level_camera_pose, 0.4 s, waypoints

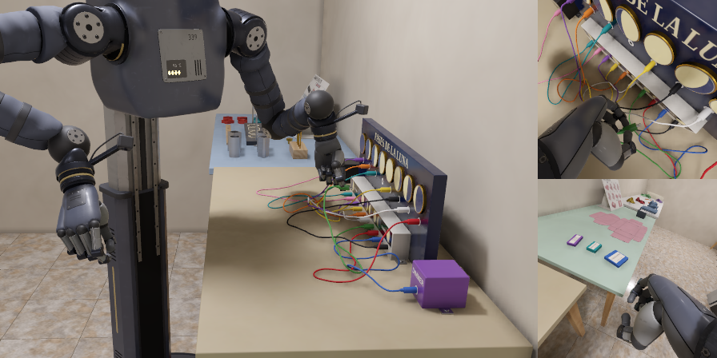R -267 419 862, 34 94 4, 10 1 -100, 10, tips 17 29 106, 17 65 108, 6 43 74, -10 40 66, -21 39 59. L 195 423 1290, 14 78 -62, -22 -58 -78, 0, tips 18 -36 106, 19 -57 109, 7 -45 63, -10 -43 56, -22 -42 51. Base. Camera 558, 1 30 96, 100 -2 0
R433605465534594504510501400010t500500500i500500500m500500500r500500500l500500500 L549606573514578438478442422000t500500500i500500500m500500500r500500500l500500500 B500500500

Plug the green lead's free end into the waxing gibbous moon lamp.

Rt499500500i500500501 L562613607535568435507429430000t502478487i506525477m500500501
